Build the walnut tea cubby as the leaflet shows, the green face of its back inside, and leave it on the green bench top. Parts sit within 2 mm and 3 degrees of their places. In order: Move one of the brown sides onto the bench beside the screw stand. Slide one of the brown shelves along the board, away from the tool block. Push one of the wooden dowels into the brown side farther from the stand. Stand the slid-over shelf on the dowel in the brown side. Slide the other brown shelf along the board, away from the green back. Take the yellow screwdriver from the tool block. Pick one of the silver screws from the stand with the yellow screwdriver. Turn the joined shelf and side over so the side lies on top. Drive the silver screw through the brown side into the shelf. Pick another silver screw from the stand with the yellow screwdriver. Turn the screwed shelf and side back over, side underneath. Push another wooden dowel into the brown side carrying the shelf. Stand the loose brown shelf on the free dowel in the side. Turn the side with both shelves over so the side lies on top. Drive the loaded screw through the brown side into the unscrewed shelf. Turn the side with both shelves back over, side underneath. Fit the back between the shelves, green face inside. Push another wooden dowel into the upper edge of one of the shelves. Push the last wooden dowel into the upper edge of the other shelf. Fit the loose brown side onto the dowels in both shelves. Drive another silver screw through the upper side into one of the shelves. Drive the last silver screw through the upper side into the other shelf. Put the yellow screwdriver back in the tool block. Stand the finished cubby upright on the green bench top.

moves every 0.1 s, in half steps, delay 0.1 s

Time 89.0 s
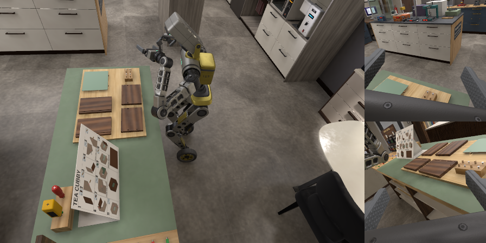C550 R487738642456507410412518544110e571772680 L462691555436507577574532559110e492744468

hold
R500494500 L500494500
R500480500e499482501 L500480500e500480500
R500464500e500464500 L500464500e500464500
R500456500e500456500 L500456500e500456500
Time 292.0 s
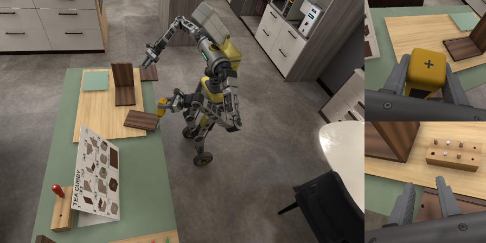C550 R452759592440567457442500581031e518708679 L492712453415547525529500596042e597729441

hold
L500498500
hold
R499500501500500500496
R471498508501508499500
R433494517501520496500
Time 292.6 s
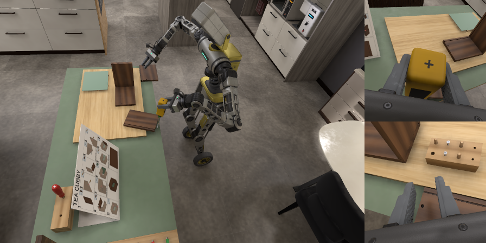C550 R452759592440567456441500581027e518708679 L492712453415547525529500596042e597729441

R409494523503526494500
R405498524504526496497
R421524515503520497500
R443556503501512499500
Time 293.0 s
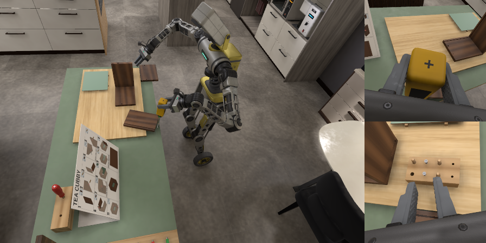C550 R432759597435570470457500590024e509713671 L492712453415547525529500596042e597729441

R469554499
R490526499
R500504500
hold
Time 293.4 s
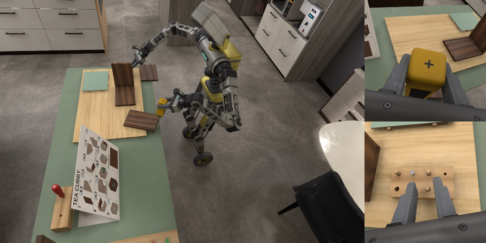C550 R426767597435571472460500592024e506716668 L492712453415547525529500596042e597729441

hold
R493514496
R484530491
R484534491
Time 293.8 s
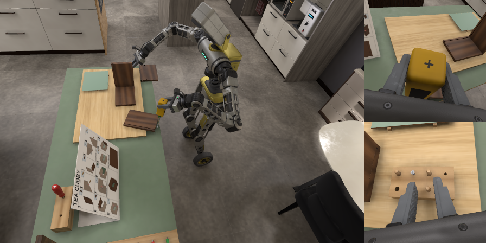C550 R426768597435570472460500592024e506717668 L492712453415547525529500596042e597729441

R493526496
R500520500
R501518501
R500512500
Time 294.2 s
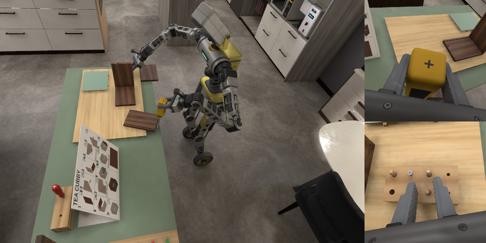C550 R424774595435570472460500592024e504720665 L492712453415547525529500596042e597729441

hold
R500500500
R501500501500500500476
hold
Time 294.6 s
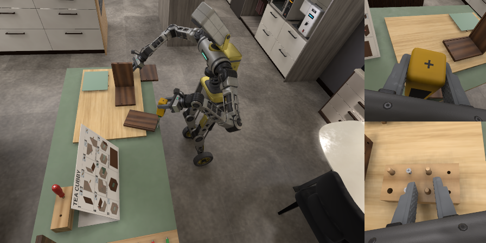C550 R424776595435570472460500592024e504720665 L492712453415547525529500596042e597729441

hold
R500500500
hold
hold
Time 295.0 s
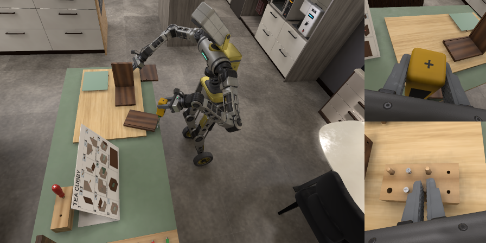C550 R424776595435571472460500592006e504720665 L492712453415547525529500596042e597729441

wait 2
R500470500
R504446498
R522456490
R541482478
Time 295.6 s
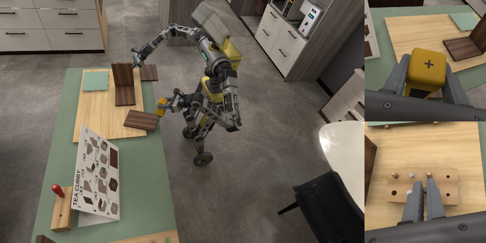C550 R424770595435570472460500592006e505718666 L492712453415547525529500596042e597729441

R564496466
R579496453499498499500
R576496437
R564500423501498499500
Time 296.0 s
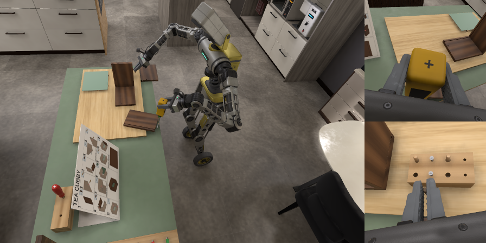C550 R437767588435570471460500592006e506718667 L492712453415547525529500596042e597729441

R546502412
R528504404500498500500
R521504400
R520504401e459526411
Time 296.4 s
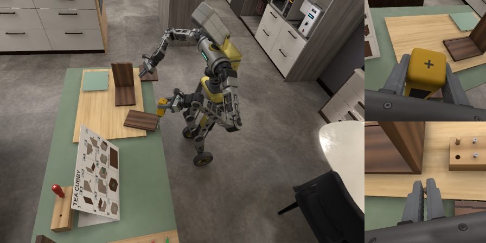C550 R448768570436571471459500591006e499725656 L492712453415547525529500596042e597729441

R520504401
R518504400500498500500
R508502399
R494500403
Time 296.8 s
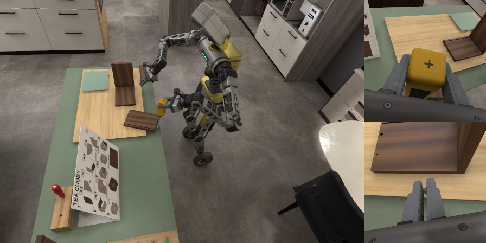C550 R452769548436571471458500591006e491731636 L492712453415547525529500596042e597729441

R470494411
R447488422500498500500
R429482432
R420482443497498500500
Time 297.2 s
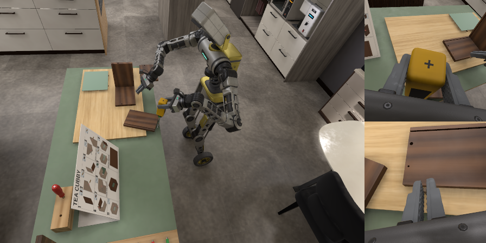C550 R446768528436571471458500591006e488731616 L492712453415547525529500596042e597729441

R415482447
R418486450499498501500
R439508463
R462530482
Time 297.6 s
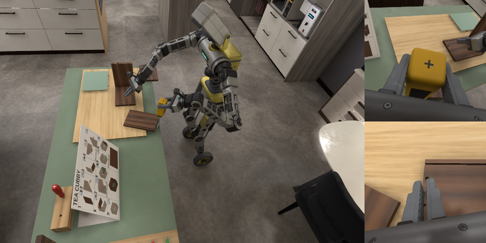C550 R427765515437571469457500590006e488725598 L492712453415547525529500596042e597729441

R483524495 L501498501
R494508500
R499500501500498500500
hold
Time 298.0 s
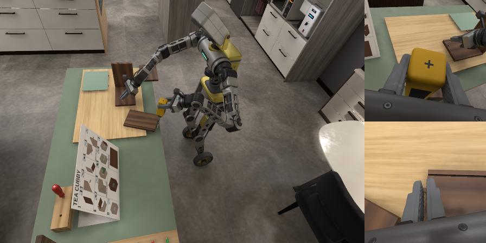C550 R424768513436571469456500590006e489726596 L492712453415547525529500596042e597729441

hold
R496508499
R493518496
R491522495
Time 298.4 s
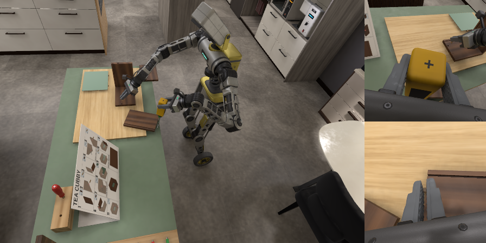C550 R423769513437571469456500590006e489726596 L492712453415547525529500596042e597729441

R491520498
R494518500
R499516499
hold
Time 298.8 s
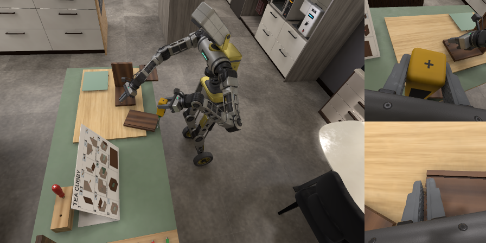C550 R422774512437571469456500590006e490727593 L492712453415547525529500596042e597729441

hold
hold
R499500501
R499502501
R500504500
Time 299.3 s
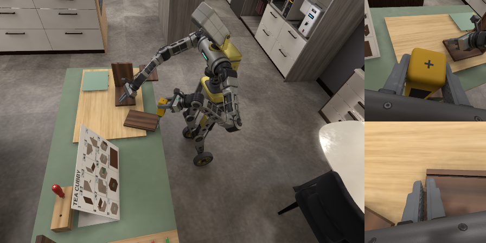C550 R422775512437571469456500590006e490727593 L492712453415547525529500596042e597729441

R500506500
R500506500
R501506501
R501504501
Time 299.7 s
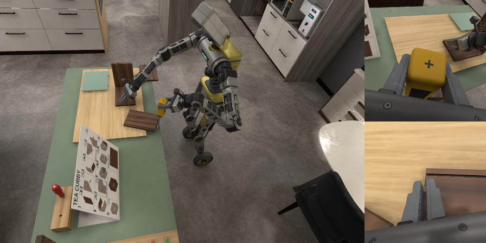C550 R422776512437571469456500590006e491728592 L492712453415547525529500596042e597729441

hold
hold
hold
R500506500
R500512500
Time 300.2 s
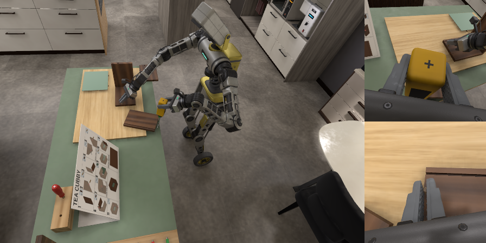C550 R422776512437571469456500590006e491728592 L492712453415547525529500596042e597729441

R500518500
R499520499
R500518500
hold
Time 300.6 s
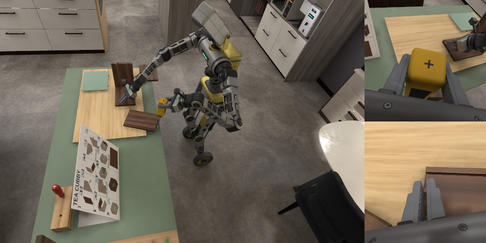C550 R421778512436570468456500590006e491729592 L492712454415547525529500596042e597729441

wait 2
R501508501
R501502501
R501500501
R500500500500500500514
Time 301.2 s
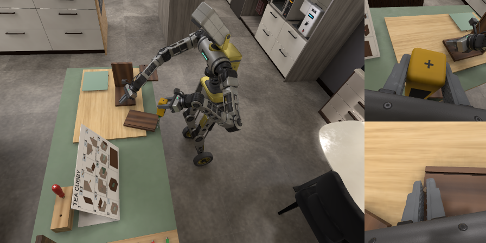C550 R422778512436571468456500590006e491729592 L492712453415547525529500596042e597729441

hold
hold
hold
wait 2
R500496500
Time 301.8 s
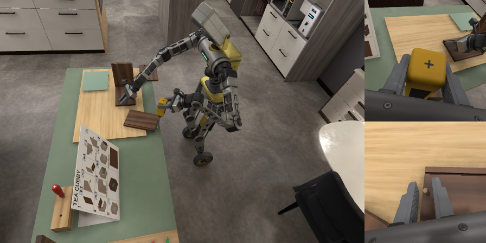C550 R422778512437571469456500590020e491729592 L492712453415547525529500596042e597729441

R500480500
R500468500
R501476501
hold
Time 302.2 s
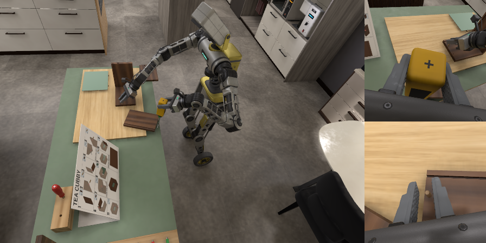C550 R422774512436571468456500590020e490727593 L492712453415547525529500596042e597729441

R500498500
R500498500500500500480
hold
R500500500
hold
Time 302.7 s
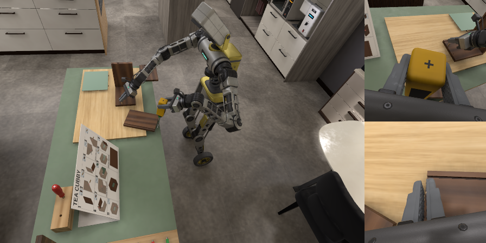C550 R422773512437571468456500590000e490727593 L492712453415547525529500596042e597729441

hold
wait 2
R500504500
R500510500
R500516500
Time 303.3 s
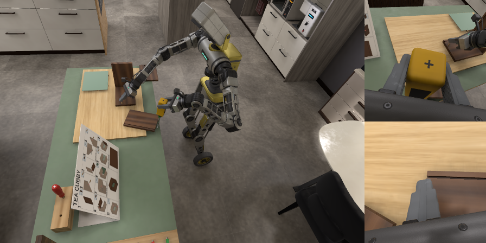C550 R422774512437571469456500590000e490727593 L492712453415547525529500596042e597729441

R499520499
R497528500
R497536500
R497534500
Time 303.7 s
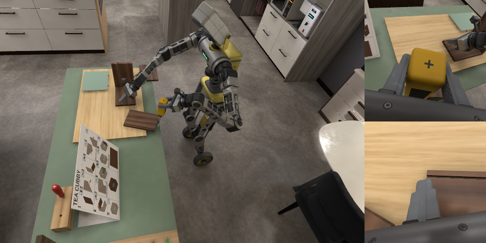C550 R422775512436570468456500590000e491728592 L493711454415547525529501596042e597729441

hold
hold
hold
hold
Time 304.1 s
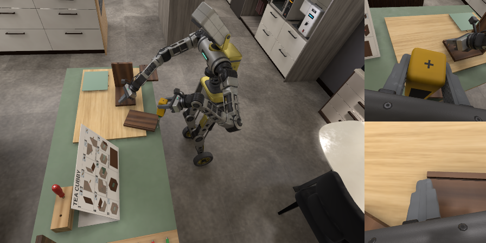C550 R420777511435569468455500590000e491728591 L492712453415547525529500596042e597729441

hold
hold
R509502505
R510482507
R504456504500502497500
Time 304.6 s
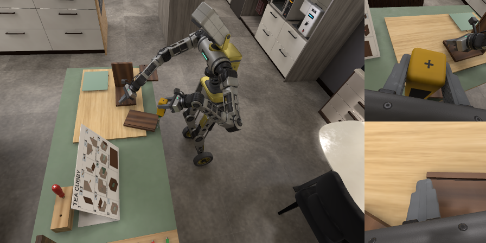C550 R421777512436570468455500590000e491728592 L492712453415547525529500596042e597729441

R508446500496502496511
R525458496484502494500
R544476494473504489515
R552490491467504486500
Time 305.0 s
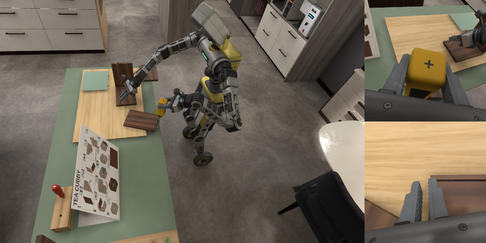C550 R424768512438570465457506590011e489726596 L492712453415547525529500596042e597729441

R553494489465504485510
R553494489465504485500
R552494491465504487510
R552494491465504487500
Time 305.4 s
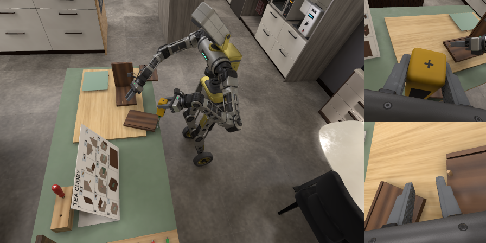C550 R437765509445565448463537585041e490735607 L492712453415547525529500596042e597729441

R552494491467504486510
R552494491467504486500
R552494491465504485510
R552492491464504486500
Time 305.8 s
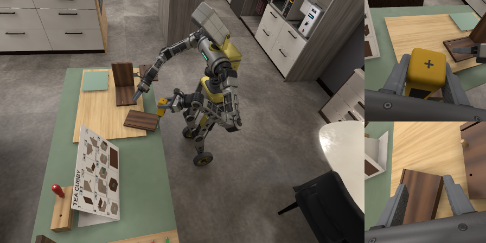C550 R447764508448557436469558576051e494741612 L492712453415547525529500596042e597729441

R551492492465504487511
R551492492467504486500
R551492492467504486510
R553492492464504486500
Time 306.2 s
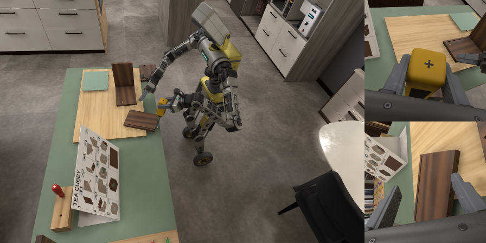C550 R458763506452544424479578559072e501751617 L492712453415547525529500596042e597729441

R553492492464504486510
R552490493467504486500
R549490494467504486510
R549490494465504487500
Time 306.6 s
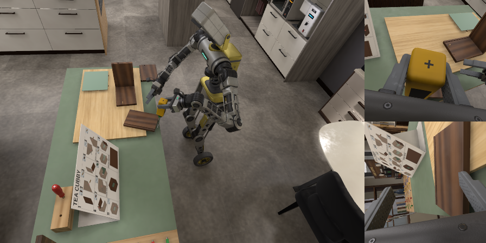C550 R470761504453528416490593537092e514761618 L492712453415547525529500596042e597729441

R549496494465506487508
R543518488468504487500
R532540483474502490500
R513554482486502495500
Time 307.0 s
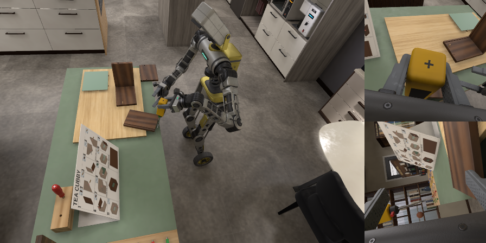C550 R480761503452511413501599512110e531770616 L492712453415547525529500596042e597729441

R499552486
R497532492
R499512499
hold
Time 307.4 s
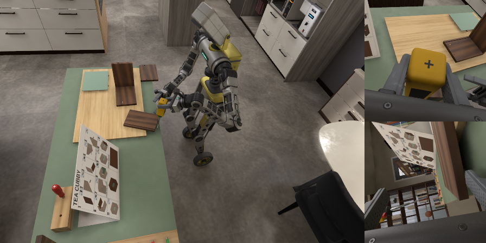C550 R481771500452507413503600506110e538772613 L492712453415547525529500596042e597729441

hold
hold
Re492498503
Re481496509
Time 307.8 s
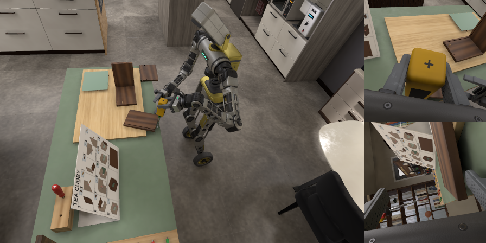C550 R481771500452507413503600506110e538772613 L492712453415547525529500596042e597729441

Re472492513
Re468490514
Re467490513
Re464488513
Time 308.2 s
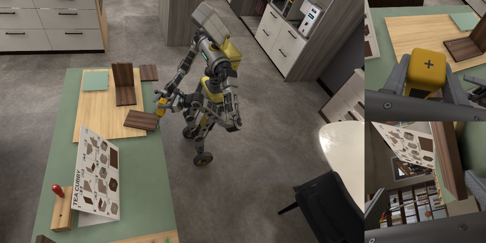C550 R481771500452507413503600506110e533771615 L492712453415547525529500596042e597729441

Re459484512
R500500500e454480512
Re450476511
Re445470510
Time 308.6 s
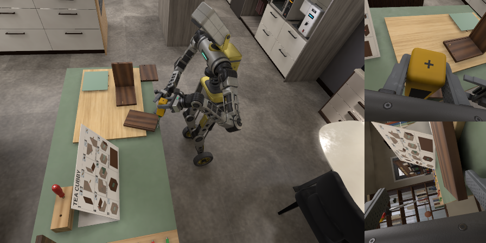C550 R481771500452507413503600506110e525768618 L492712453415547525529500596042e597729441

Re442464507
Re439460504
Re438454500
Re449460497
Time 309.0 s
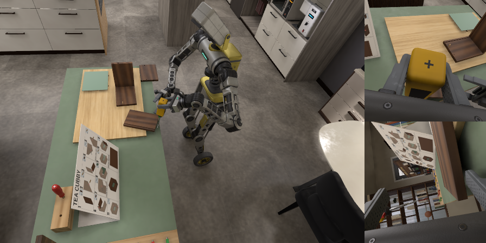C550 R481771500452507413503600506110e512760619 L492712453415547525529500596042e597729441

R500500500
hold
hold
R497504492
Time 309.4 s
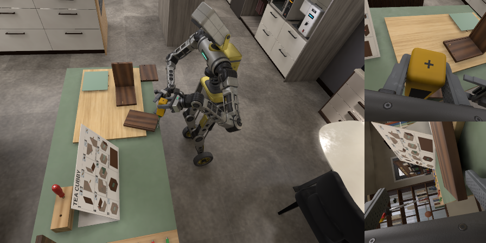C550 R481771500452507413503600506110e506755619 L492712453415547525529500596042e597729441

R492510485
R492512482
R491510483
R489506482
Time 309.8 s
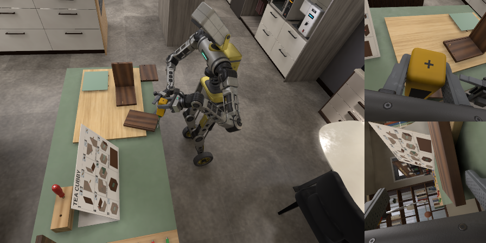C550 R480773497452507413503600506110e507756616 L492712453415547525529500596042e597729441

R488502478
R486502477
R486502477
R488502478
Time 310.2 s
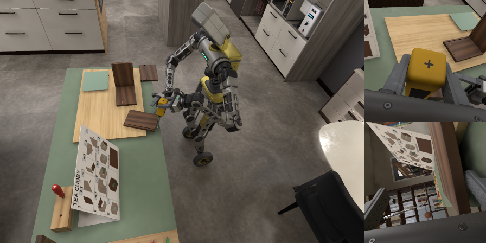C550 R477773492452507413503600506109e507756611 L492712453415547525529500596042e597729441

R488502478
R491502486
hold
hold
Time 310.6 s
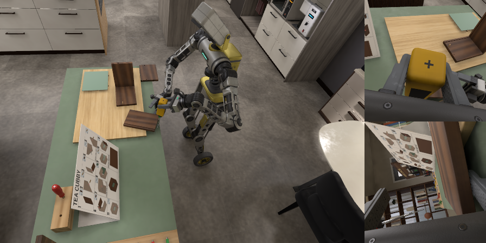C550 R475773488452507413503600506109e507755607 L492712453415547525529500596042e597729441

R501494501497500503500
R501484501497500506500
R500476497504500504500
R500476492514500499500
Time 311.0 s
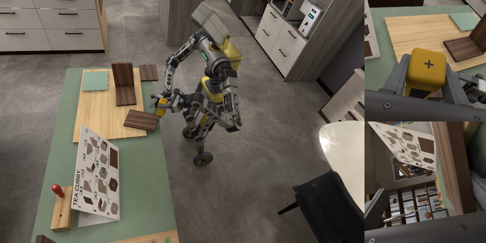C550 R475771488452507413501600507110e505754607 L492712453415547525529500596042e597729441

R500492492520500496500
R501506493520500496472
R501512496518500498500
R500514497518500498460
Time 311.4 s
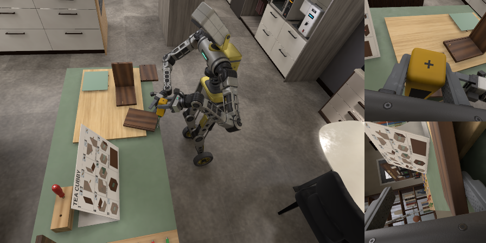C550 R475770487452519414503598520082e500748605 L492712453415547525529500596042e597729441

R500516500517500496500
R500516503514500497473
R500512503510500498500
R500508503506500500500
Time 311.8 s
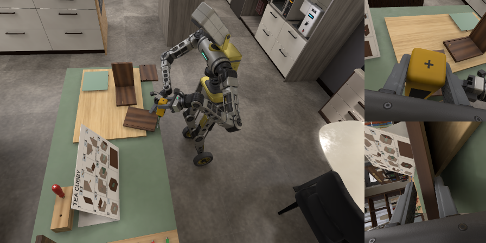C550 R475774487453530417505595531027e496743603 L492712453415547525529500596042e597729441

R501502501503500500500
R500500500
hold
R500500500500500500473
hold
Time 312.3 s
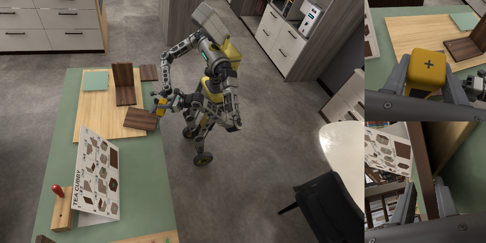C550 R475775487453531418505594533027e496742603 L492712453415547525529500596042e597729441

hold
hold
hold
hold
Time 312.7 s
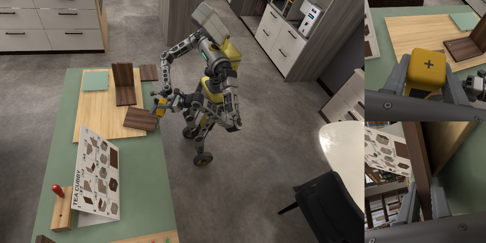C550 R475775487453531418505594533016e496742603 L492712453415547525529500596042e597729441

hold
hold
hold
R500474500
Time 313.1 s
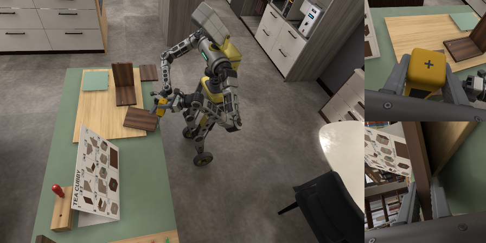C550 R475775487453531418505594533016e496742603 L492712453415547525529500596042e597729441

R500446500e475460501
R496414502497504497500
R493400507493510493500
R488410510487516488500
